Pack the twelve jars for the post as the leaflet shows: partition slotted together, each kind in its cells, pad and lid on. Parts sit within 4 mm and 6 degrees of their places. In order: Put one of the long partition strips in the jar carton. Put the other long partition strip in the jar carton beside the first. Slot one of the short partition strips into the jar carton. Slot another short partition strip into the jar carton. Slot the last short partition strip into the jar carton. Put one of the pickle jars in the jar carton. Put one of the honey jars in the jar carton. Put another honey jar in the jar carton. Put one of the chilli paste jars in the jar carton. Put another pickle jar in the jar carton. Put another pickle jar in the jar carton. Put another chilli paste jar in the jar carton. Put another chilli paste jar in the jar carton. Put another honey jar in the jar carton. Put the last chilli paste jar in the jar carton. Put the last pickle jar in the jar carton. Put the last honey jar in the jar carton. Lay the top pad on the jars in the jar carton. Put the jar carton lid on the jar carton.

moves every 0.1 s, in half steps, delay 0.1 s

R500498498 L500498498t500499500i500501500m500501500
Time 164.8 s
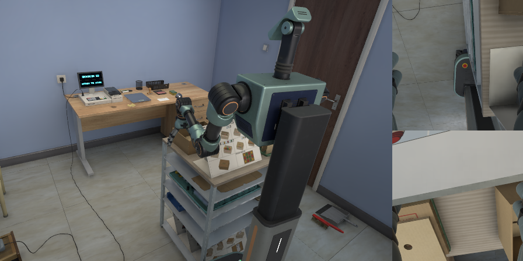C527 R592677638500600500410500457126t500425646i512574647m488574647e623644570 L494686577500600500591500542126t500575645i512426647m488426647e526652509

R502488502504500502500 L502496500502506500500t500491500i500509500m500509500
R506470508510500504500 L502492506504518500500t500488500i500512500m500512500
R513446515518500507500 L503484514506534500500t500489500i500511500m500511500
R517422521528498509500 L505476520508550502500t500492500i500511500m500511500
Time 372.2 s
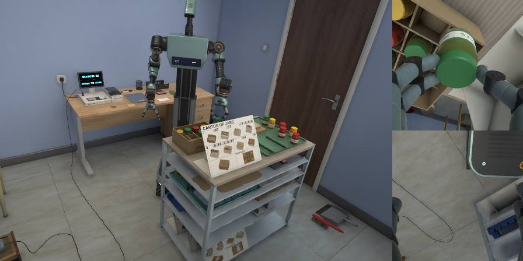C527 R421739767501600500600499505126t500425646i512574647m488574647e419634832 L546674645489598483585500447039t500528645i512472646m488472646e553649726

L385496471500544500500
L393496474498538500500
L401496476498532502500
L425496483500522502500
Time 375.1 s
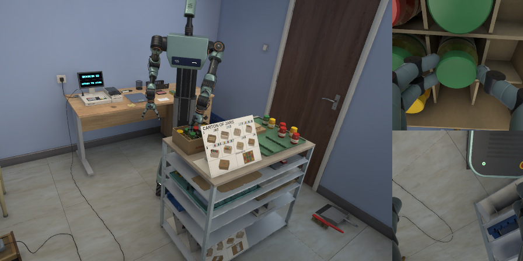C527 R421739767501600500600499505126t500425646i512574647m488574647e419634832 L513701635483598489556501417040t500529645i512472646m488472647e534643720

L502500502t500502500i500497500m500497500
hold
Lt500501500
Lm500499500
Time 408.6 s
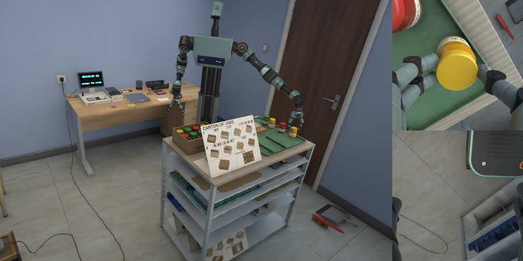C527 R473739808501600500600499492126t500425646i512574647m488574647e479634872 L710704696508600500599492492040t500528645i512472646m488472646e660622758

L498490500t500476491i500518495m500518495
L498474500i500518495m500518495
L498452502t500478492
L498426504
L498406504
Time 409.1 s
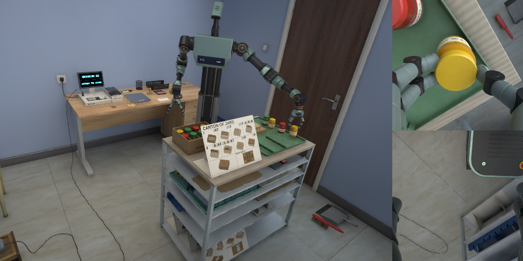C527 R473739807501600500600499492126t500425646i512574647m488574647e478634872 L710697695509600500599491492039t500527645i512472646m488472646e664619763

L498398502
L498404502
L498424502t500479493
L496452502m500517495
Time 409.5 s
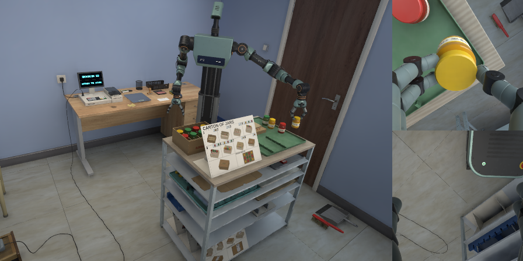C527 R473739808501600500600499492126t500425646i512574647m488574647e478634872 L710677695509600499599491492039t500527645i512472646m488472646e672609768

hold
L498492502i500517495
hold
hold
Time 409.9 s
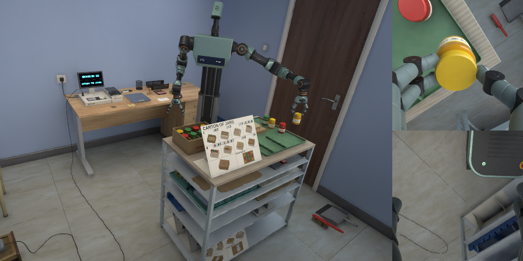C527 R473739808501600500600499492126t500425646i512574647m488574647e478634872 L710674695509600500599491492039t500527645i512472646m488472646e672608768

hold
hold
L500494504
hold
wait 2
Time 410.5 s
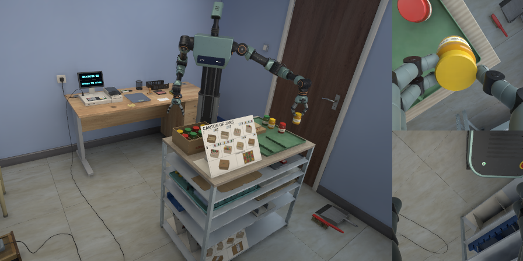C527 R473739808501600500600499492126t500425646i512574647m488574647e478634872 L710673696509600500599491492039t500527645i512472646m488472646e672608768

B502498501
B507490504
B515478509
B522467514
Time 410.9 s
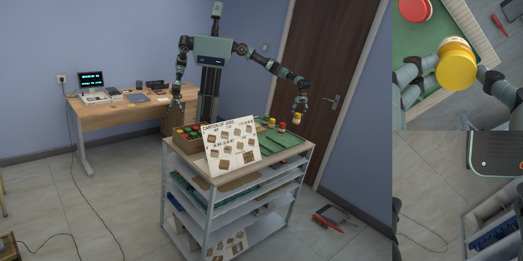C527 R469738805500600499600500493126t500425646i512574647m488574647e473634869 L708674696508600499599492493039t500527645i512472646m488472646e668608768

B529458518
B533453521
B535450522
B533452521
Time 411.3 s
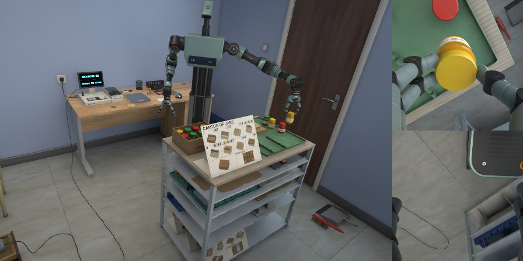C527 R447739789501600500600499499126t500425646i512574647m488574647e448634854 L691673695509600500600491499039t500527645i512472646m488472646e650608765

B530457519
B525464516
B518474512
B510485507
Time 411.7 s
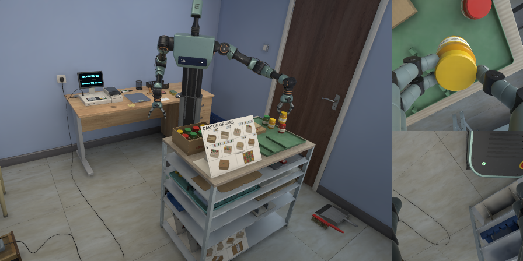C527 R431739776501600500600499504126t500425646i512574647m488574647e429634841 L679673693509600501600491504039t500527645i512472646m488472646e634608762

hold
hold
hold
L500498502
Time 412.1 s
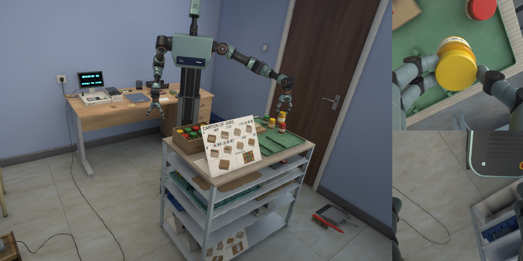C527 R431738776501600500600499504126t500425646i512574647m488574647e428634840 L680674695508600501600492505039t500527645i512472646m488472646e633608762

hold
hold
hold
hold
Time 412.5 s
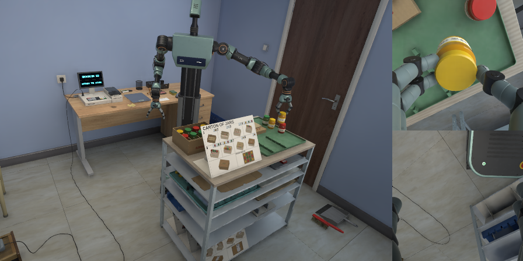C527 R430739775501600500600499504126t500425646i512574647m488574647e428634840 L679673694509600501600491505039t500527645i512472646m488472646e633608762

hold
hold
L480496493
L457494480
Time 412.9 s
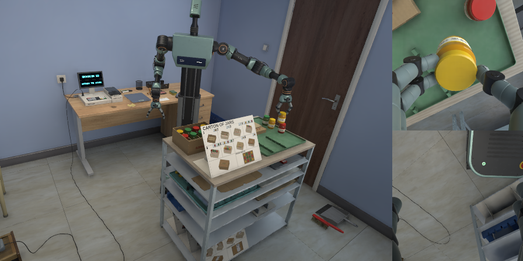C527 R430739775501600500600499504126t500425646i512574647m488574647e428634840 L679674694508600501600492505039t500527645i512472646m488472646e633608762

L431494467500502498500
L414494456500504498500
L400496450500506498500
L392498446
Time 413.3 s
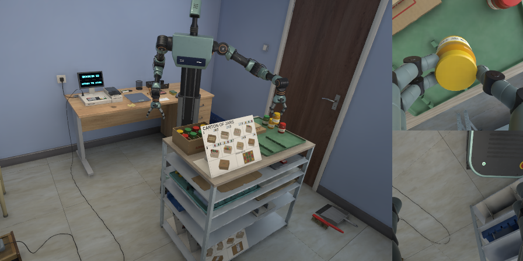C527 R430739775501600500600499504126t500425646i512574647m488574647e428634840 L661673684510599501599490502039t500527645i512472646m488472646e630614759

L390498444500504500500
L388496445500506498500
L388496449500508498500
L388498451500508498500
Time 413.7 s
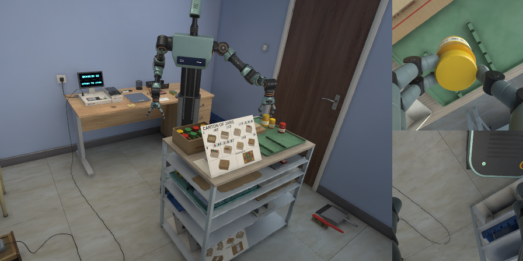C527 R430739775501600500600499504126t500425646i512574647m488574647e428634840 L637674672511599500599489498039t500527645i512472646m488472646e618628750

R498500502 L384498451498508498500
L384496453498506498500
L388496457500506498500
L384498457500508498500
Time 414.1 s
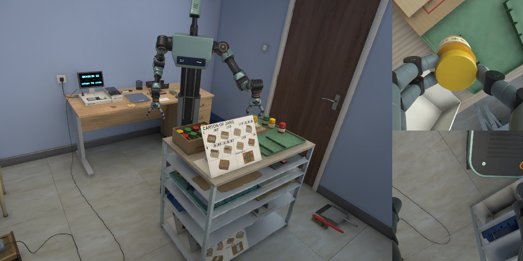C527 R430739775501600500600499504126t500425646i512574647m488574647e428634840 L612674661513599499599487492039t500527645i512472646m488472646e600638738

L386498459500508496500
L383498461500506496500
L381496463498506498500
L381496465498506498500
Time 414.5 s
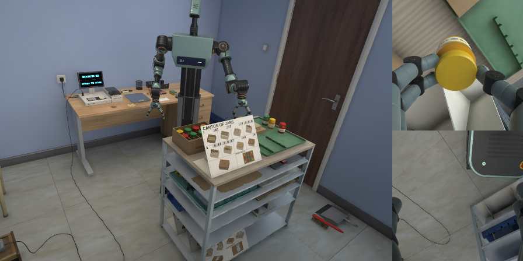C527 R430739775501600500600499504126t500425646i512574647m488574647e428634840 L587674652515599498598485487039t500527645i512472646m488472646e577642728

L381498467498506498500
L381498467500506498500
L389496469500504498500
L399496474498504500500
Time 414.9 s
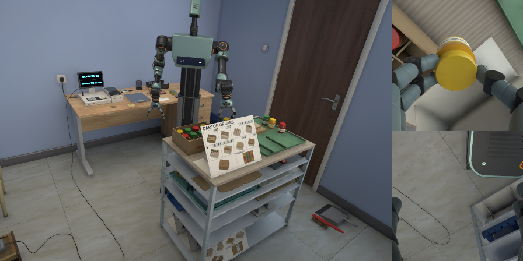C527 R430739775501600500600499504126t500425646i512574647m488574647e428634840 L561674644517599498597483483039t500527645i512472646m488472646e555639722

L427496483
L450496488
L476496495
hold
